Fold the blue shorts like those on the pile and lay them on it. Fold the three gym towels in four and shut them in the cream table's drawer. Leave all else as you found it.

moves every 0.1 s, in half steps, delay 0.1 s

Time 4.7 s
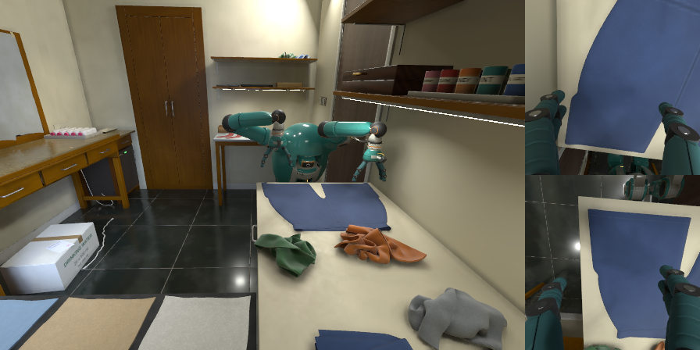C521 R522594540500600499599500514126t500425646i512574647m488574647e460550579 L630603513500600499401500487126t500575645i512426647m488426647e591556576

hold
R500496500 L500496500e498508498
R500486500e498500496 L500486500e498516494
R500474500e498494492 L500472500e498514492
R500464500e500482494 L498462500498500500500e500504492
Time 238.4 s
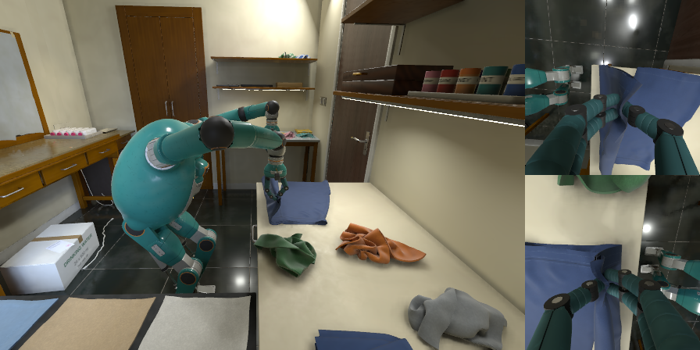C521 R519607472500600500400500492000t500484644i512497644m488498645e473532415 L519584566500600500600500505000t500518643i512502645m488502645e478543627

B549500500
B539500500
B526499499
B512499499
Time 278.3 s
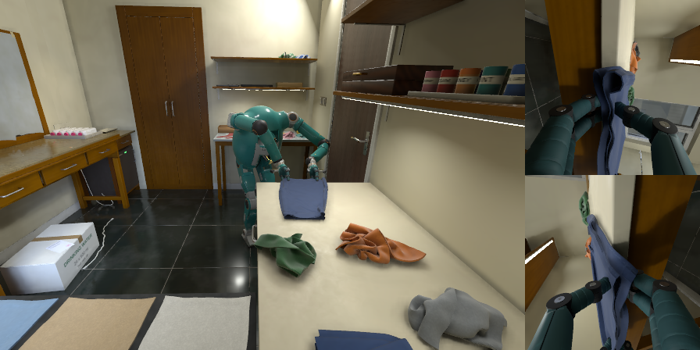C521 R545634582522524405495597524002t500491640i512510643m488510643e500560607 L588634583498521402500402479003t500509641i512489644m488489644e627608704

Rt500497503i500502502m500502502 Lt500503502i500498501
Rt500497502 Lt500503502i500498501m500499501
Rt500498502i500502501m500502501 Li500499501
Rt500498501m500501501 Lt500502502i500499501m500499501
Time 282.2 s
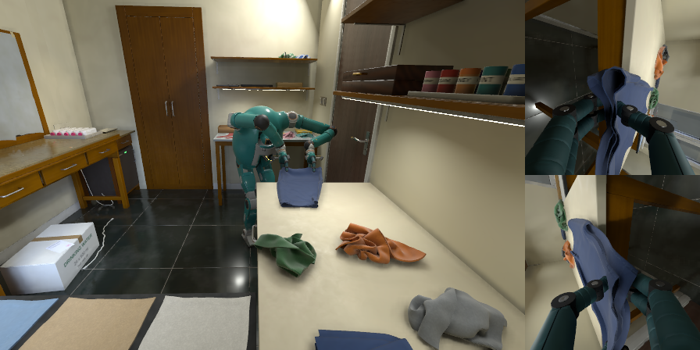C521 R545628610514552416491585552000t500492643i512509645m488509645e503553609 L588628610500552415500415448000t500508643i512491645m488491645e640584711

R500492531514504503500 L498492532516498499500
R499492533514502503500 L500492531517500502500
R498492532514502503500 L500492531517500502500
R500492531515502501500 L499492533515500501500
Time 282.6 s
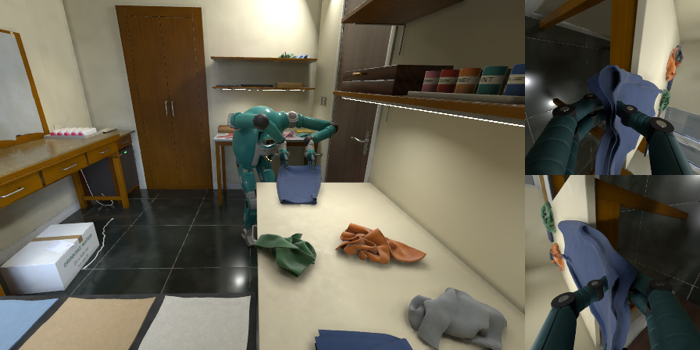C521 R544626616512561421491579560000t500492643i512509645m488509645e502552609 L588627616500561421500421439000t500508643i512491645m488491645e642577713

R500494531517502502500 L500494531516498499500
R500494531516502503500 L500492531515498501500
R499494533514504503500 L500492531515500501500
R499494530514504503500 L499492529513500500500
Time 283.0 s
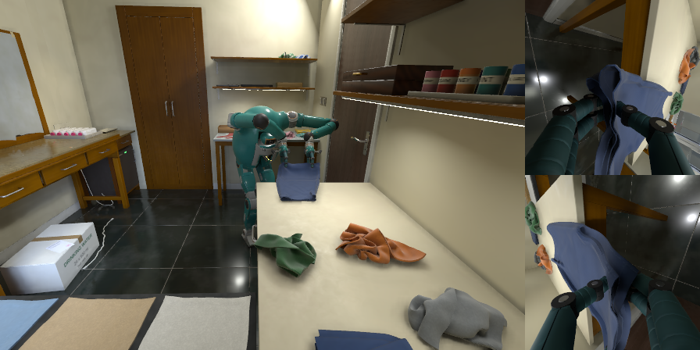C521 R544625624509571430491571570000t500492643i512509645m488509645e502551608 L587625624501571429501429429000t500508643i512491645m488491645e643571714

R497496519 L499496520509500500500
R499498506
hold
hold
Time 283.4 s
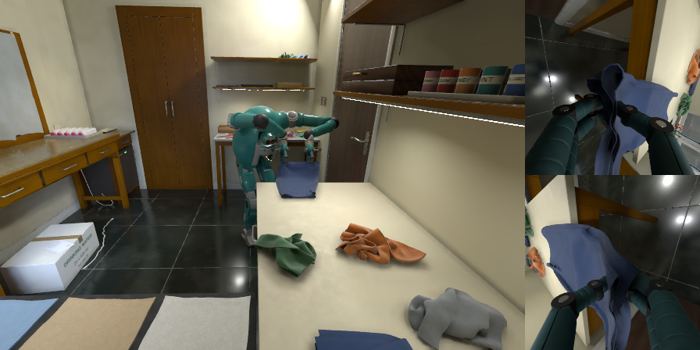C521 R544624627508574434491567574000t500492643i512509645m488509645e502551609 L587625628501574433501433426000t500508643i512491645m488491645e643568715

hold
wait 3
R500486491511500501500 L502488492512498499500
R502474483521502502500 L502474483522498500500
R499468479526504502500t500510496i500491497m500491497e446470474 L500466478524500501500
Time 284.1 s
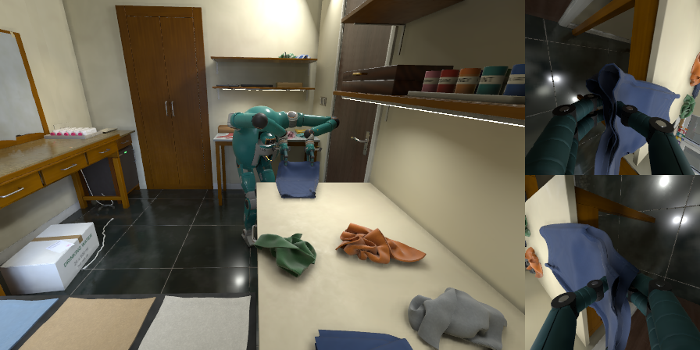C521 R544623627508576436491565576000t500492643i512509645m488509645e500550607 L588624627501576435501435424000t500508643i512491645m488491645e643567713

R499470479525502503500t500508496i500493497m500493497 L501470480524500501500e490466457
R503468481525502503500 L503470481526500502500
R501468480525504503500t500509496i500492497m500492497 L503468481526500502500i500519491
R501470480526504502500 L501470480527500500500
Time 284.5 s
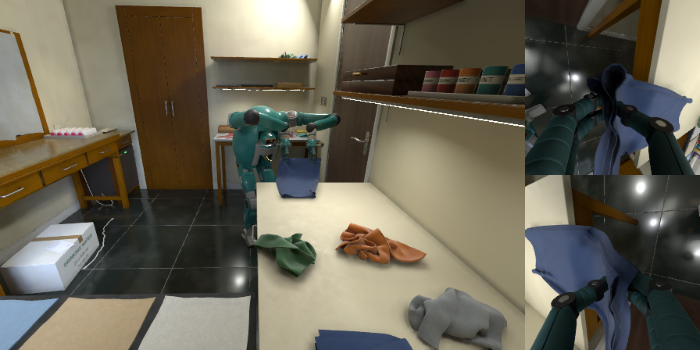C521 R545616622505588453492547588000t500492643i512509645m488509645e489545602 L588616622500588453502453412000t500507643i512491645m488491645e641560704

R501470480524502501500 L501468480525500499500
R499470479523502502500 L501468480524500501500t500478487
R500472482523502502500 L502472483522500500500
R501482489514502503500 L501482489513500500500
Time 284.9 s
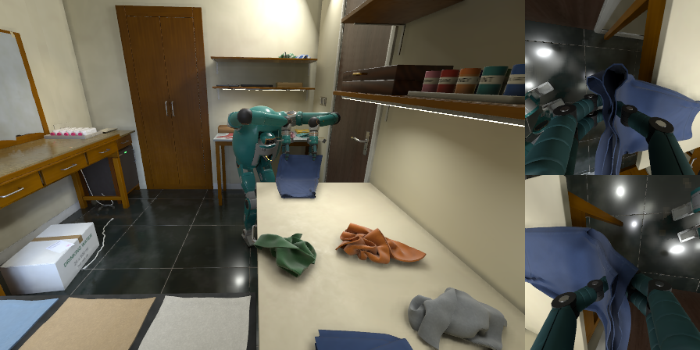C521 R544609618503596470493530595000t500492643i512509646m488509646e479543599 L587610619500595470501470405000t500507643i512491645m488491645e637556694

L500494496
Lm500519491
hold
hold
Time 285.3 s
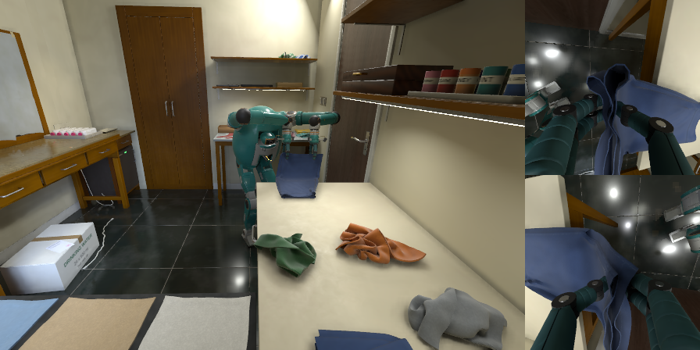C521 R545608617502597475493525596000t500492643i512509646m488509646e477543599 L587608618500597474501474403000t500507643i512491645m488491645e635555691

hold
B502499500
B510495500
B522490500
B535484500
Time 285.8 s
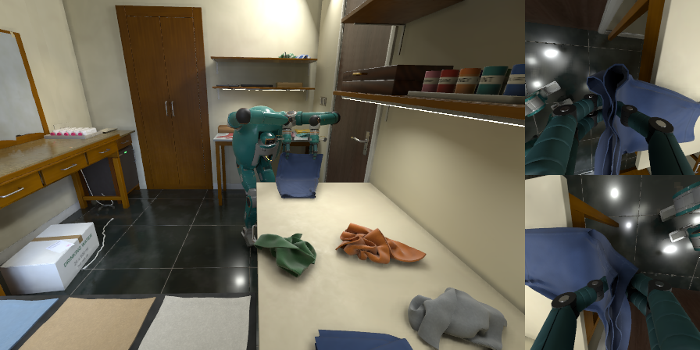C521 R545608617502597474493526596000t500492643i512509646m488509646e477543597 L587608617500596473501473404000t500507643i512491645m488491645e635555689

B545480500
B552476501
B555475501
B556475500
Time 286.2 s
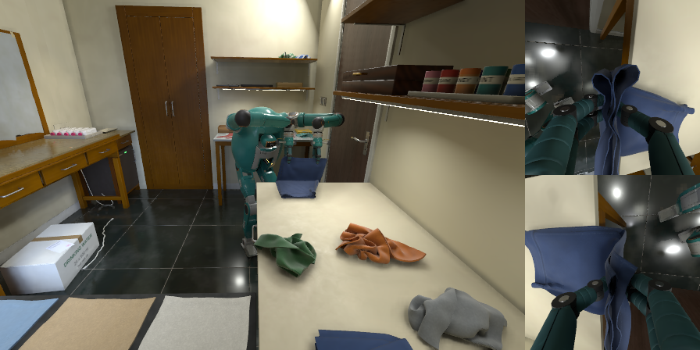C521 R545608596502597474493526596000t500492643i512509646m488509646e478543577 L588608596500596474501474404000t500507643i512491645m488491645e636555669

B553476500
B548478500
B540481500
B530486500
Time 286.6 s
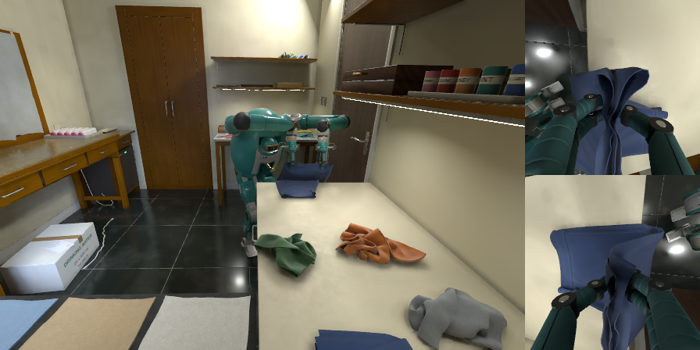C521 R546608567502597475493525596000t500492643i512509646m488509646e478543551 L589608568500597474501474403000t500507643i512491645m488491645e636555643

B518492501
B507497500
hold
hold
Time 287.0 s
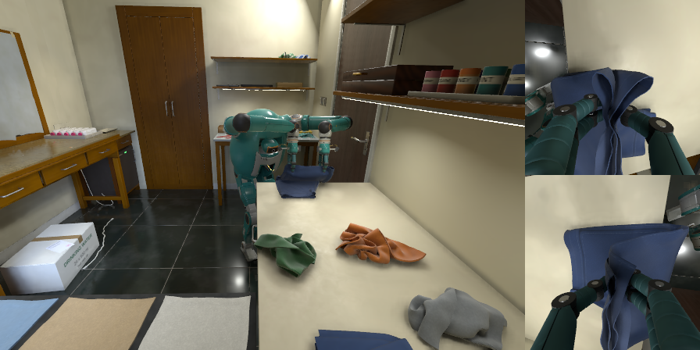C521 R546608560502597475493525596000t500492643i512509646m488509646e478543541 L589608560500597474502474403000t500507643i512491645m488491645e637555633

hold
hold
hold
hold
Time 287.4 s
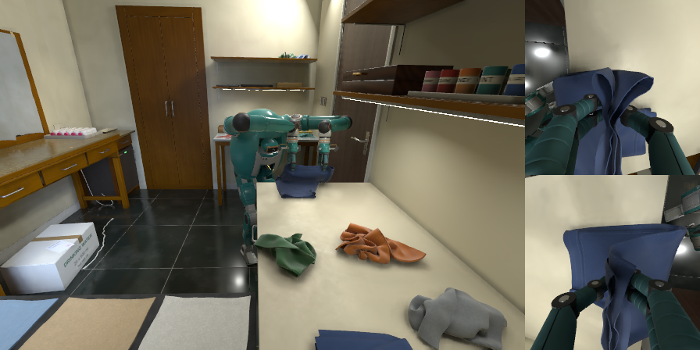C521 R546608560502597474493526596000t500492643i512509646m488509646e478543542 L589608561500597474501474403000t500507643i512491645m488491645e636555634

hold
hold
R500506496509502500500 L500506496509500500500
R500514491518502500500 L500512491518500500500
R499516488521502502500t500510495i500491496m500491496 L499516488522500500500
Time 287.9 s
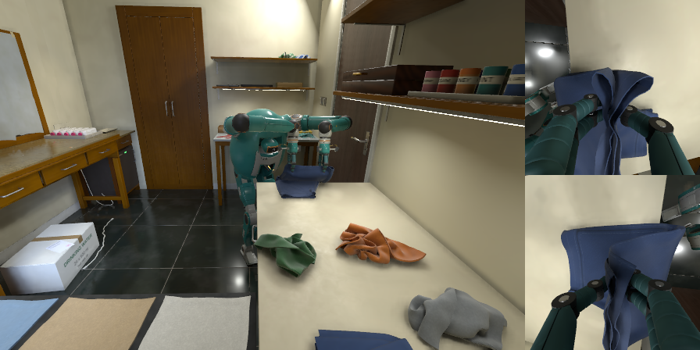C521 R546609560502598479494521597000t500492643i512509646m488509646e478544541 L589609560500598478502478402000t500507643i512491645m488491645e636555632

R498516486521502502500t500509496i500492497m500492497 L499516488522500500500
R499516488521502502500 L501516489520500501500
R500516491521502502500 L501514489520500501500
R499516488520502501500 L501514489522500500500
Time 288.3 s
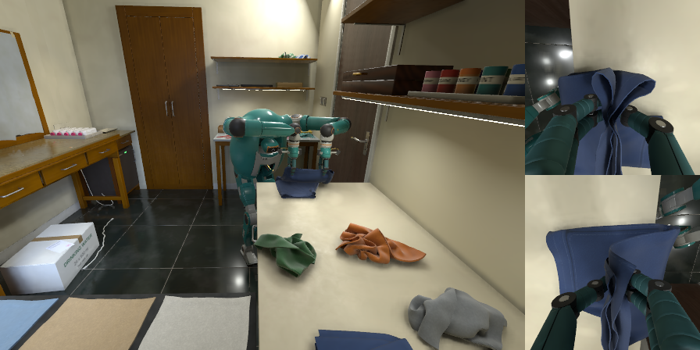C521 R546613558500600495495505600000t500492643i512509646m488509646e474549539 L588613558500600494502494400000t500507643i512491645m488491645e631557624

R499516488520502501500 L501516489522500500500
R499516488521502502500 L499516488521500499500
R499516488521502502500t500512494i500489495m500489495 L501516489521500499500
R498518490520502501500t500509496i500492496m500491496 L502516492521500499500
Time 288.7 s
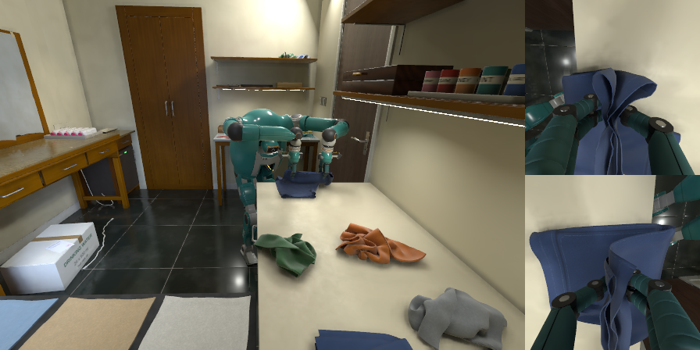C521 R546616555499599511496489599000t500492643i512509646m488509646e472554538 L588616556500599511501511401000t500507643i512491645m488491645e626559616

R500518491521502499500t500510495i500490496m500490496 L501518494520500501500
R499520493522502500500t500513494i500488495m500488495 L501520494521500502500
R499520493521500502500t500516492i500486494m500486494 L501522494522500500500
R500520491521500502500t500518490i500484492m500484492 L502520492521500499500
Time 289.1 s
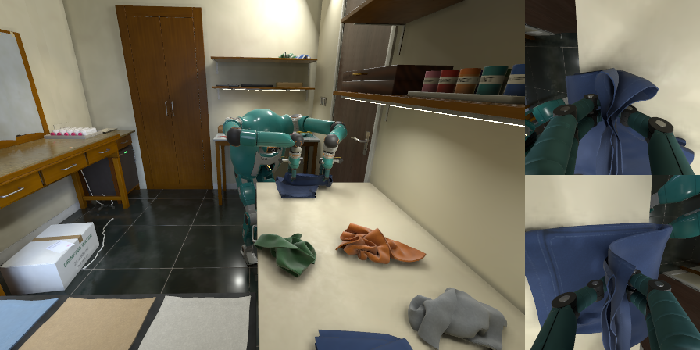C521 R546620554500597525498475597000t500492643i512509646m488509646e471560538 L588620555499597525501525403000t500507643i512491645m488491645e619562609

R500520491521502502500t500521488i500482491m500481491 L502520492521500499500
R499520493521502502500t500523486i500480490m500479490 L501522494522500500500
R499518493520502501500 L501520494521500499500
R500510496512500499500 L500510496512500499500
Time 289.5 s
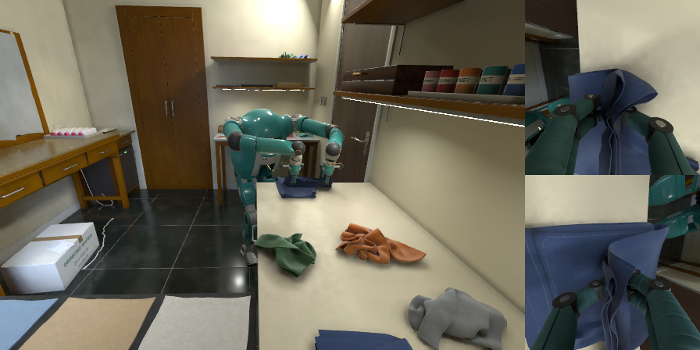C521 R546624553499591541499459591000t500493643i512509646m488509646e472566538 L588624554499591541501541409000t500507643i512491645m488491645e610565602

R498504499m500479489
R500500500500500500500 L502500501
R500500500t500518490i500483492m500483492
Ri500484492
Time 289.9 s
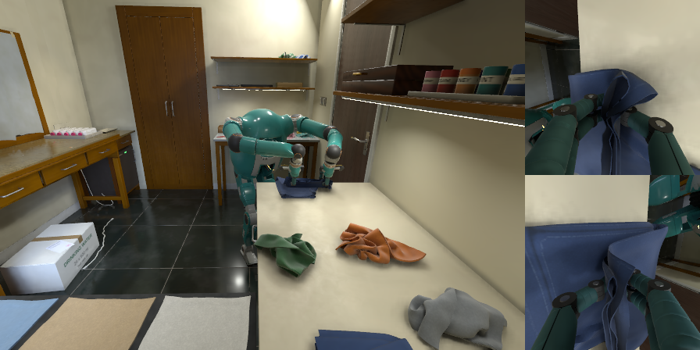C521 R546625552500589546498454589000t500493643i512509646m488509646e472568538 L588625553499589545501545411000t500507643i512491645m488491645e606567600

Rt500520489i500482491m500481491
Rt500523486i500479489m500479489
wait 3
Rt500522487i500480490 L501500498
R499498497t500512493i500489494m500489494 L501498498t500489493i500510495m500510495
R500498496t500492500i500507499m500507499 L499498497t500509501i500493500m500492500
R500498496t500477503i500520501m500520501 L500498496t500523503i500480501m500480501
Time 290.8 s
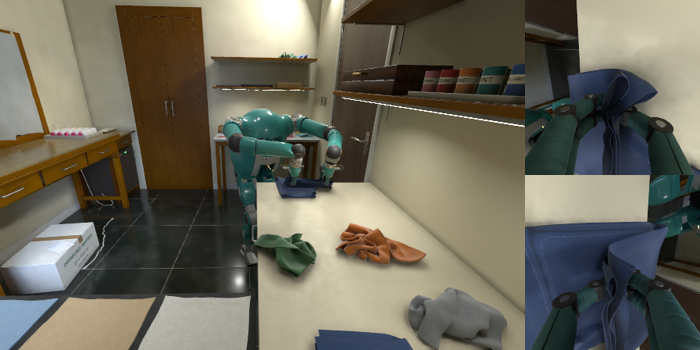C521 R546625552500589545498455589000t500493643i512509646m488509646e472568538 L588626553499589545501545411000t500507643i512491645m488491645e606567599

Rt500474503i500522501m500522501 Lt500525503i500478501m500478501
L500498500m500484501
Rt500493500i500507500m500507500 Lt500507500i500493500
Lm500498500
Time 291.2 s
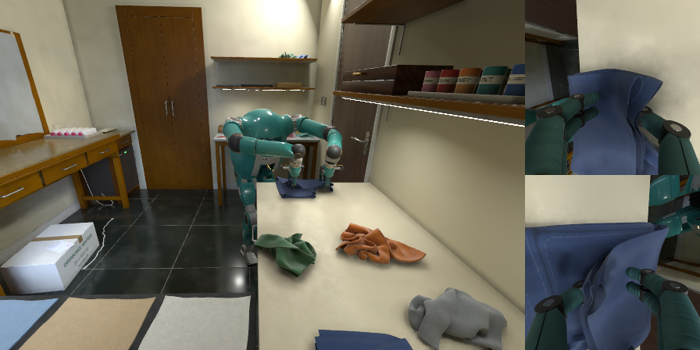C521 R546625551499589546499454589038t500472646i512527646m488527647e472567538 L589625553500589545501545411038t500528645i512473646m488473646e605567599

hold
R501500498 L499500497
R501498489496500500500 L499500488496500500500
R499498479491500500500 L502500479491500500500
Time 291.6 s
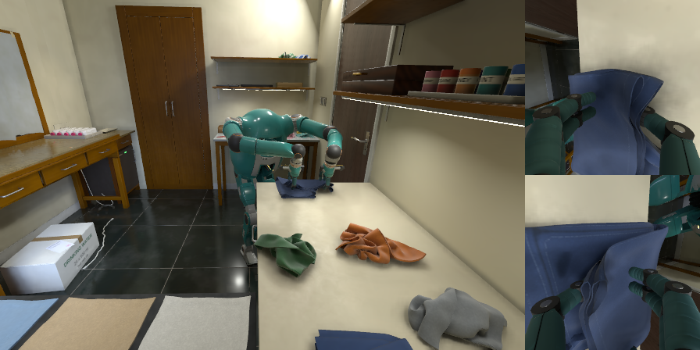C521 R546625551500589546499454589045t500468645i512530646m488531647e472567538 L589625553500589545501545411046t500532645i512469646m488469646e605567599

R499498475488500501500 L502498474488500501500
R502500474488500501500 L500498473489500499500
R502500474489500499500 L500498473489500499500
R500500473489500499500 L500500473489500499500
